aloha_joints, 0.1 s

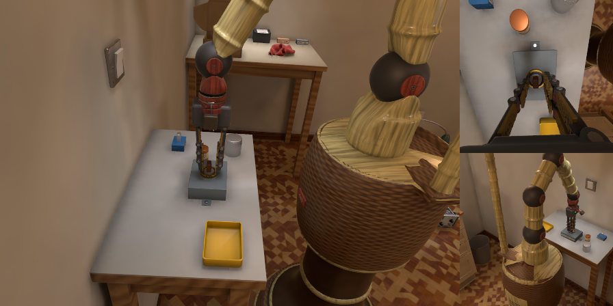R joints 1 4 38 107 0 30 -84, 479 -10 77, 1 -1 -100, -99 11 -1, 32. Torso joints 258. Camera 526 682 566, -12 -83 -55, -99 10 6
[0.022, 0.075, 0.657, 1.876, -0.008, 0.523, -1.474, 0.24, 0.258]

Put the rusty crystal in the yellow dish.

[0.021, 0.077, 0.657, 1.875, -0.009, 0.524, -1.473, 0.00, 0.258]
